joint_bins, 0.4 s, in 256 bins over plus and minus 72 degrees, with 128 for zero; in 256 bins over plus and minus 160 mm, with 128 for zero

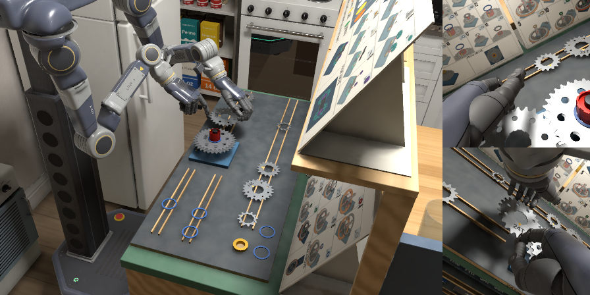R joints -50 15 -17 110 -31 -103 55, 323 81 87, 3 5 -100, 100 1 3, 0, tips 33 78 94, 29 107 122, 6 40 64, -10 37 59, -22 37 54. L joints 66 25 -86 115 22 -72 33, 454 104 81, 3 -29 -96, -100 6 -5, 0, tips 64 -96 79, 23 -81 105, 5 -85 111, -14 -79 106, -32 -68 91. Torso joints 662. Base. Camera 780 -1077 899, -23 76 -61, 95 30 3

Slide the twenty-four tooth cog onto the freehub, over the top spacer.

134 117 132 148 122 120 122 0 128 128 128 128 130 127 128 128 128 128 128 128 128 128 128 87 139 142 122 126 124 147 0 128 128 128 128 128 128 128 129 127 128 128 128 128 128 128 128 128 128 128
